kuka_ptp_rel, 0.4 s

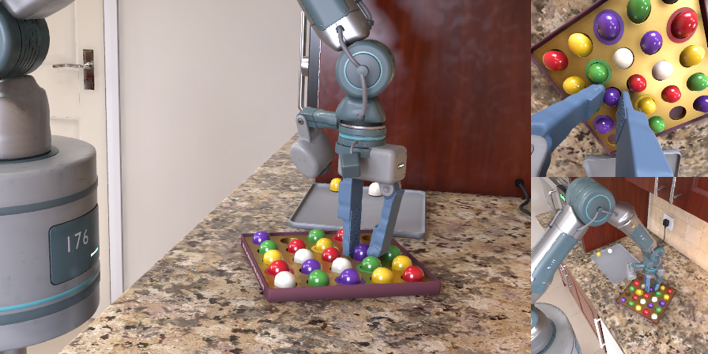R joints -3 43 102 0 35 -69, 583 24 27, -1 0 -100, -95 32 1, 25. Torso joints 285. Camera 727 -976 361, -26 94 -23, 96 27 2

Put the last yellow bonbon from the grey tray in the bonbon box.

PTP_REL {A1 0.02, A2 -0.93, A3 0.06, A4 0.00, A5 0.87, A6 -0.02}
GRIP(29.6)
